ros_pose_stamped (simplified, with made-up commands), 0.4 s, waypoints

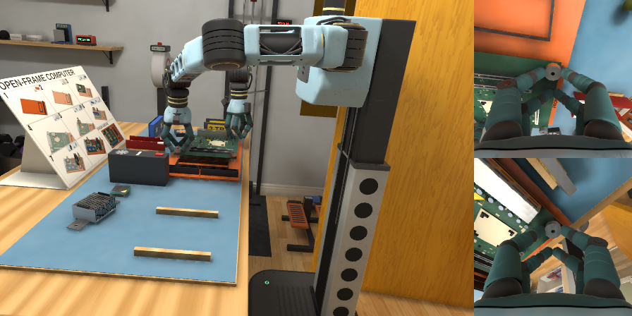R 302 -129 55, -6 6 -100, -70 -71 0, 19, tips 18 -17 131, 19 18 132, -19 6 127, -19 -7 128. L 494 36 54, 1 -8 -100, 99 13 0, 19, tips 19 17 131, 19 -18 131, -19 -6 127, -19 8 128. Base. Camera 289 1030 396, 1 -94 -35, -100 -4 6
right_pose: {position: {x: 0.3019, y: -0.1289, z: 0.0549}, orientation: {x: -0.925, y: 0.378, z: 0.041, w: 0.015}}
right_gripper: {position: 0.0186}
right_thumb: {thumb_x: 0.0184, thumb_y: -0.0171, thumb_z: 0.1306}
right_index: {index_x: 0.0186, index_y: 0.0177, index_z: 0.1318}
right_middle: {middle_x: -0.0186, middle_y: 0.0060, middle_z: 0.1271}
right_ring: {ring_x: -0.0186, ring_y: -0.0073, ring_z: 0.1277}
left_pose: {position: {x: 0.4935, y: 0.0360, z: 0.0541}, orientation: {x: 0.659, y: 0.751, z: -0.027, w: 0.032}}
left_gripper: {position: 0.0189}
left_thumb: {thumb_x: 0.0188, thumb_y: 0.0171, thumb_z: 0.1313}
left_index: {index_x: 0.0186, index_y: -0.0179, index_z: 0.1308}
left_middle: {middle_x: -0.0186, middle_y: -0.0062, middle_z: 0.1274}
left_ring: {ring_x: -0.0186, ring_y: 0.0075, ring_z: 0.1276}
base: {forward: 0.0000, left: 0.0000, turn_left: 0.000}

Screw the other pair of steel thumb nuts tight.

right_pose: {position: {x: 0.2970, y: -0.1375, z: 0.0549}, orientation: {x: -0.992, y: 0.121, z: 0.044, w: 0.004}}
right_gripper: {position: 0.0275}
right_thumb: {thumb_x: 0.0184, thumb_y: -0.0219, thumb_z: 0.1309}
right_index: {index_x: 0.0186, index_y: 0.0223, index_z: 0.1309}
right_middle: {middle_x: -0.0186, middle_y: 0.0108, middle_z: 0.1273}
right_ring: {ring_x: -0.0186, ring_y: -0.0118, ring_z: 0.1280}
left_pose: {position: {x: 0.5014, y: 0.0395, z: 0.0549}, orientation: {x: 0.437, y: 0.898, z: -0.018, w: 0.038}}
left_gripper: {position: 0.0282}
left_thumb: {thumb_x: 0.0189, thumb_y: 0.0225, thumb_z: 0.1314}
left_index: {index_x: 0.0186, index_y: -0.0231, index_z: 0.1310}
left_middle: {middle_x: -0.0186, middle_y: -0.0110, middle_z: 0.1284}
left_ring: {ring_x: -0.0186, ring_y: 0.0125, ring_z: 0.1283}
base: {forward: 0.0000, left: 0.0001, turn_left: 0.000}
